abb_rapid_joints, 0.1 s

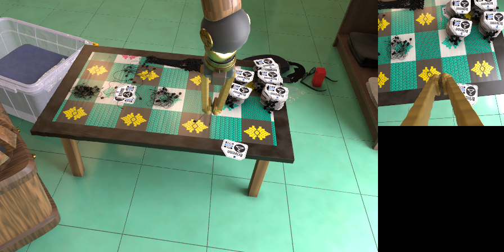R joints 38 60 105 60 24 -141, 743 -417 127, 24 26 -94, 73 -69 0, 1. Camera 237 -897 737, 47 53 -71, 78 -63 4
MoveAbsJ [37.7,59.9,105.4,60.0,23.9,-141.5], vmax, fine, tool0;
g_MoveTo 0.7;

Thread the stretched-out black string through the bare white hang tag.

MoveAbsJ [40.5,61.6,101.9,59.2,27.0,-141.9], vmax, fine, tool0;
g_MoveTo 4.7;
